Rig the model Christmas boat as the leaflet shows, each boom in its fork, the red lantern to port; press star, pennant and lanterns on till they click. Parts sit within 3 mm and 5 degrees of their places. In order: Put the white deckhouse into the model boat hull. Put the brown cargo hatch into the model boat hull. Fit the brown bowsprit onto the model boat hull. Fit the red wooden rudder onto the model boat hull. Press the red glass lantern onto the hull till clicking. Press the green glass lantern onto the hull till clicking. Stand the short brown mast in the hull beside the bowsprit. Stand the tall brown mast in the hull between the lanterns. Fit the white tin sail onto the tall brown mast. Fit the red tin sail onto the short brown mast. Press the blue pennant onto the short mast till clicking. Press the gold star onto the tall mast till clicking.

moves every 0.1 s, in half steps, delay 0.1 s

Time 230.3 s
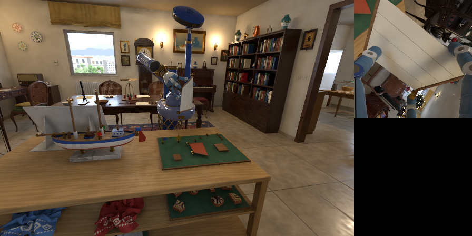C517 R514527484570547446533412466123t500435650i564532649m436532649e437483592

hold
hold
hold
B500500500
R497498503
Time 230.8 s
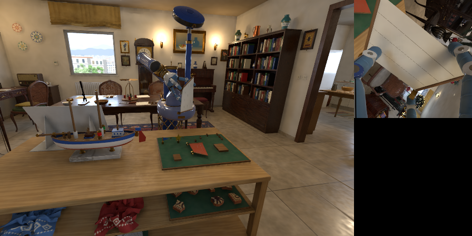C517 R515527483570548446534412466123t500435650i564532649m436532649e437483592

R488496502500502500500
R477490501500504500500
R463484499500508500500
R449478498500510500500
R435472496498512501500
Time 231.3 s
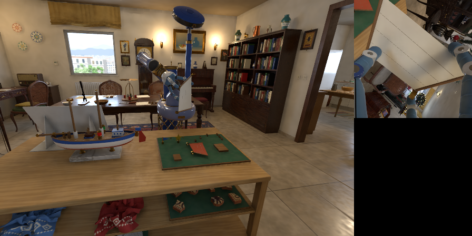C517 R509525482567548443532412464123t500435650i564532649m436532649e437482595

R427468496497514500500
R420466493499514498500
R417468493500514500500
R415466494500516500500
R418466495500516500500
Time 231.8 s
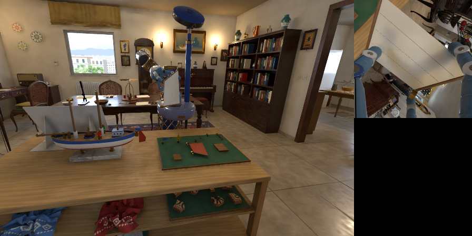C517 R488516480559548435527412461123t500435650i564532649m436532649e436480603

R418466495498516501500
R417466493498518501500
R417464493498516501500
R417464493498516501500
R417468493499516498500
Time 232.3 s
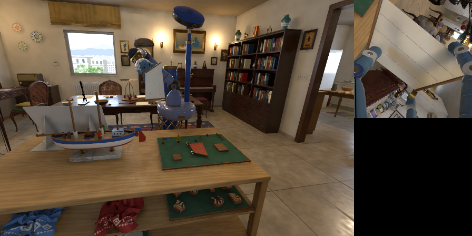C517 R467508477550548427522412458123t500435650i564532649m436532649e437479606

R417466493499516498500
R417466493498518501500
R418466495498518501500
R418466495498516501500
R417466493498516501500
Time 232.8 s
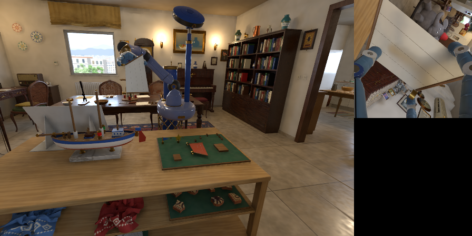C517 R442498474537547420515412455123t500435650i564532649m436532649e438479604

R418466492500518500500
R420470493500518500500
R425478494498516501500
R434488495498514501500
R446494497498510501500
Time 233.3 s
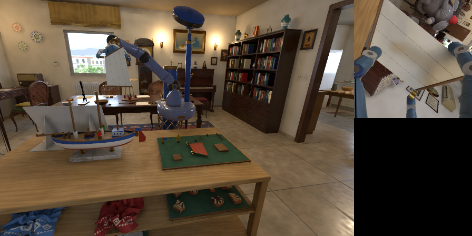C517 R420490471525547416509412454123t500435650i564532649m436532649e438481597

R460500499498508501500
R474504500498506501500
R486506501500504500500
hold
hold
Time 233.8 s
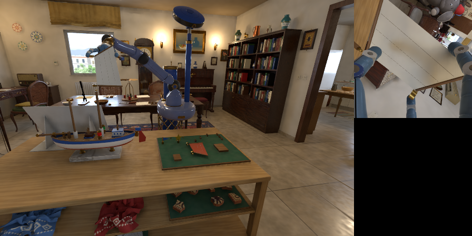C517 R412491470521547414507412453123t500435650i564532649m436532649e437482595

R500500503
hold
hold
hold
hold
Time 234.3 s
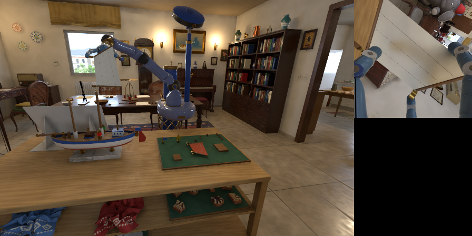C517 R412491470521547414507412453123t500435650i564532649m436532649e437482595

hold
R501500507
hold
R499498506
hold
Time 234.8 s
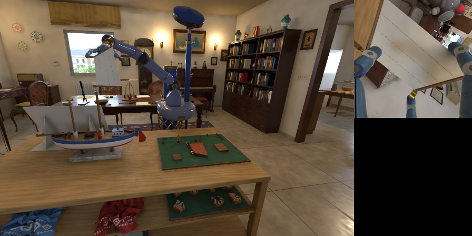C517 R412491471521547414507412453123t500435650i564532649m436532649e437482595

hold
R501500504
hold
hold
hold
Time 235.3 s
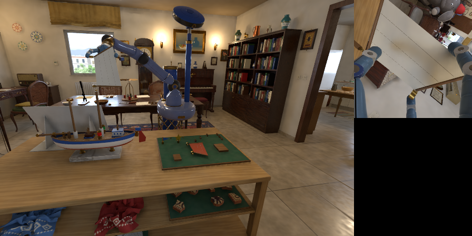C517 R412491471521547414507412453123t500435650i564532649m436532649e437482595

hold
hold
hold
hold
hold
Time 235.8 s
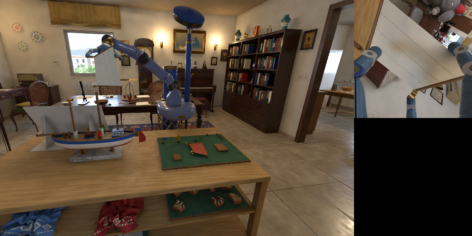C517 R412491471521547414507412453123t500435650i564532649m436532649e437482595

hold
hold
hold
hold
hold
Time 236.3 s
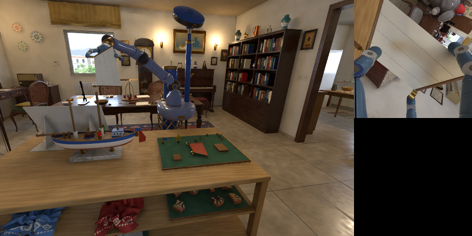C517 R412491471521547414507412453123t500435650i564532649m436532649e437482595

hold
hold
hold
hold
hold
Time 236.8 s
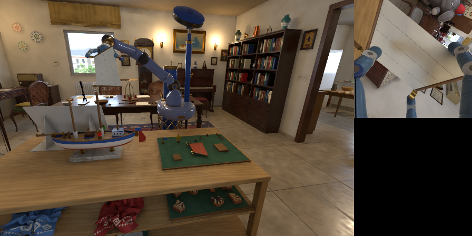C517 R412491471521547414507412453123t500435650i564532649m436532649e437482595

hold
hold
hold
hold
hold
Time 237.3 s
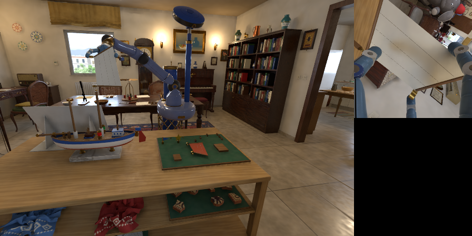C517 R412491471521547414507412453123t500435650i564532649m436532649e437482595

hold
hold
hold
hold
hold
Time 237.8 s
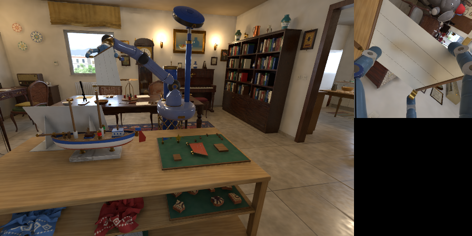C517 R412491471521547414507412453123t500435650i564532649m436532649e437482595

hold
hold
hold
hold
hold
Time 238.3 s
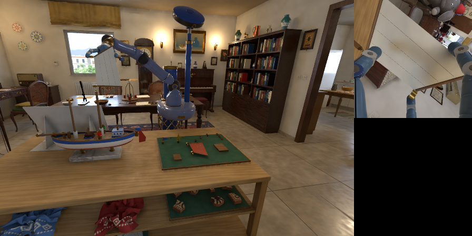C517 R412491471521547414507412453123t500435650i564532649m436532649e437482595

hold
hold
hold
hold
hold
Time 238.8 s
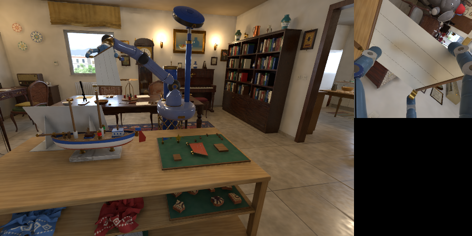C517 R412491471521547414507412453123t500435650i564532649m436532649e437482595

hold
hold
hold
hold
hold
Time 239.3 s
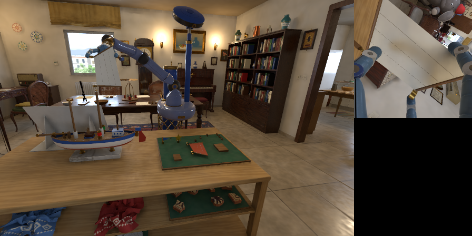C517 R412491471521547414507412453123t500435650i564532649m436532649e437482595

hold
hold
hold
hold
hold
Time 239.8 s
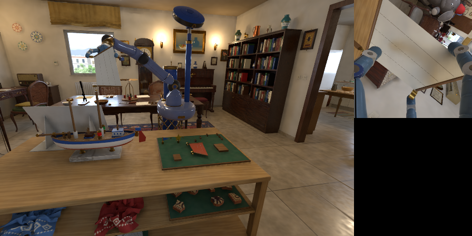C517 R412491471521547414507412453123t500435650i564532649m436532649e437482595

hold
hold
R501502502499500498500
R501504502
R501504502500502497500
